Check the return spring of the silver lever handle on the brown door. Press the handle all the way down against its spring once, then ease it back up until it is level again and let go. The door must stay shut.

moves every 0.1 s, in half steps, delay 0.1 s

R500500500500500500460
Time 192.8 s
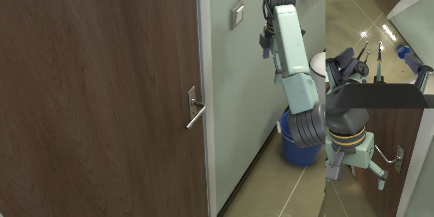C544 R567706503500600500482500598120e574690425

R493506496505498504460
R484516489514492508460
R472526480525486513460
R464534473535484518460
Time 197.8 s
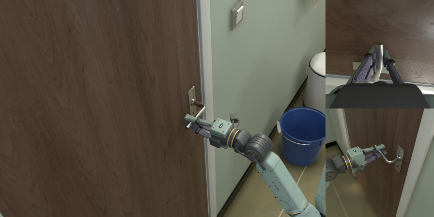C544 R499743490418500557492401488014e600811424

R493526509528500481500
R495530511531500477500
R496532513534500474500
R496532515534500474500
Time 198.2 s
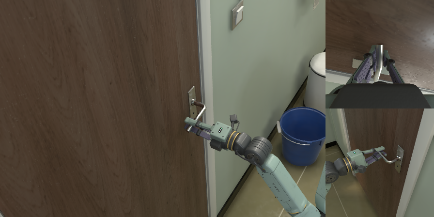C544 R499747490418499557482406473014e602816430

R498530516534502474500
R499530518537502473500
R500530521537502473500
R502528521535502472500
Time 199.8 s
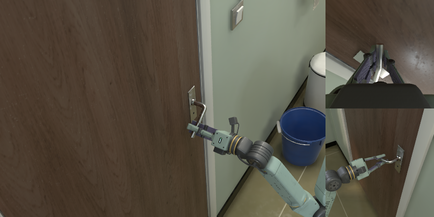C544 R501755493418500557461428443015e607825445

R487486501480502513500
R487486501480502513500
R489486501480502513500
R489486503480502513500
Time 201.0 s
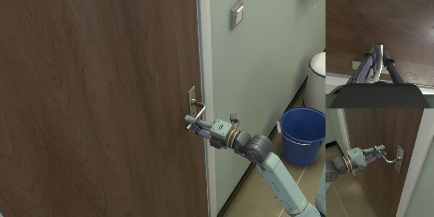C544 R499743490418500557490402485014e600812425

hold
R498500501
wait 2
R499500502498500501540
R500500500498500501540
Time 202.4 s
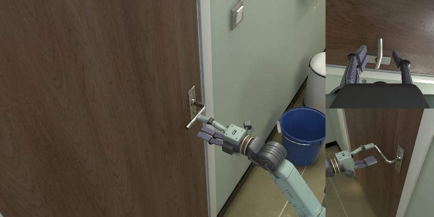C544 R511743482421500561492401489072e612813422

R564500457500512500539
R546500469500510500500
R525500484
hold
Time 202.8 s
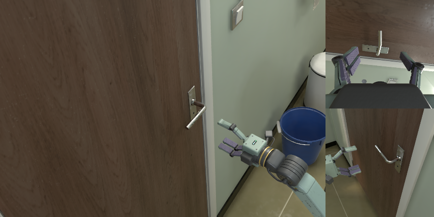C544 R525743473426499567492401490107e623816424

hold
hold
hold
hold
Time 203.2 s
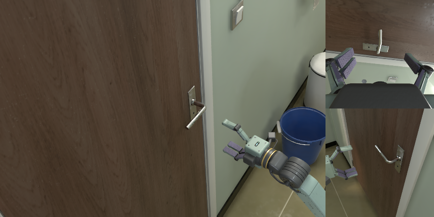C544 R526743472427500568491401490120e624816424

hold
hold
hold
hold
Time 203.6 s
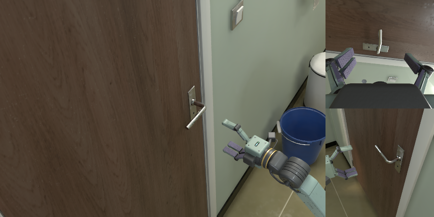C544 R526743472427500568491401490120e624816424

hold
hold
hold
hold
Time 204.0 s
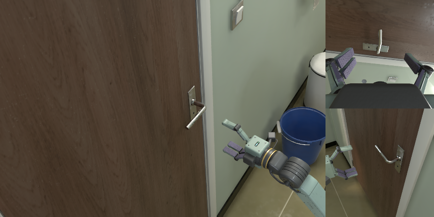C544 R526743472427500568491401490120e624816424

done
